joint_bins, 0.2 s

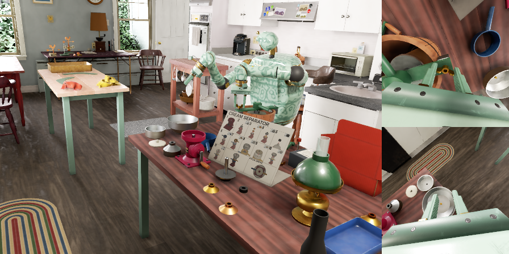R joints 80 -12 -15 71 104 141 -17, 698 -139 315, 56 -32 -77, -50 -86 -1, 34. L joints 119 41 -102 96 137 -107 139, 536 213 231, 0 0 -100, 78 -63 0, 39. Torso joints 237. Base. Camera 1724 1621 709, -49 -81 -32, -86 51 4

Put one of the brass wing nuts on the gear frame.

128 128 128 128 128 128 128 79 123 128 133 129 125 125 107 69 128 128 128 128
